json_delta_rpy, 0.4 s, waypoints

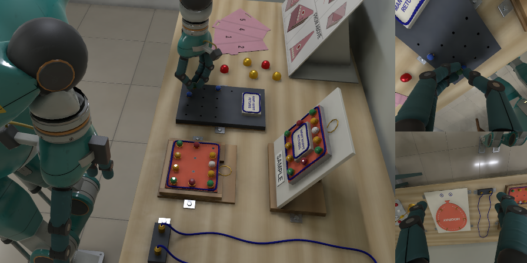R 359 -414 264, 0 0 -100, 0 100 0, 126, tips 0 -75 146, 12 74 147, -12 74 147. L 419 157 63, 1 0 -100, -67 -74 0, 5, tips 0 11 146, 12 -9 147, -12 -12 147. Base. Camera 544 -755 744, -9 73 -68, 99 15 3

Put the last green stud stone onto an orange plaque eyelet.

{"right": {"position": {"x": 0.1, "y": -0.2, "z": 0.0}, "rotation": {"roll": 0.1, "pitch": 0.0, "yaw": 0.0}}, "left": {"position": {"x": 49.6, "y": -123.9, "z": 0.1}, "rotation": {"roll": 0.0, "pitch": -0.1, "yaw": 0.0}, "grip": 0.00, "thumb": {"thumb_x": 0.0, "thumb_y": -3.5, "thumb_z": -1.3}, "index": {"index_x": 0.0, "index_y": 1.3, "index_z": -0.4}, "middle": {"middle_x": 0.0, "middle_y": 4.0, "middle_z": -1.4}}}
